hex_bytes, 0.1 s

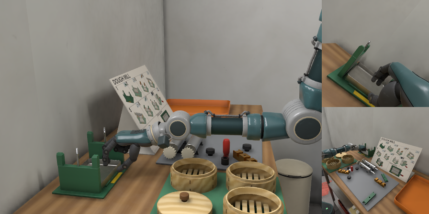R -143 381 867, -48 87 8, -86 -49 13, 26, tips 15 30 123, 23 72 125, 5 71 125, -10 41 59, -22 40 53. Base. Camera 429, -1 24 97, 100 3 0

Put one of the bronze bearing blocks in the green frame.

7FC88B6EF80080080087F80181880780D7EC8018057E38078017FA81A8067FC815800800800
